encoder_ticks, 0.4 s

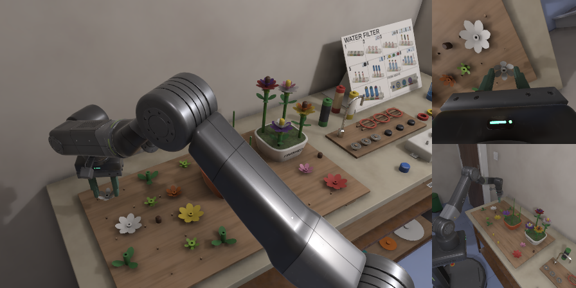R joints -48 62 48 0 69 53, 565 459 81, 0 0 -100, 10 99 0, 42. Torso joints 456. Base. Camera -200 301 794, 78 -15 -60, -19 -98 0
1506,2757,2597,2051,2836,2655,42,456,0,0,2048

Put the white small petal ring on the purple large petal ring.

1558,2634,2718,2051,2837,2582,40,456,0,0,2048
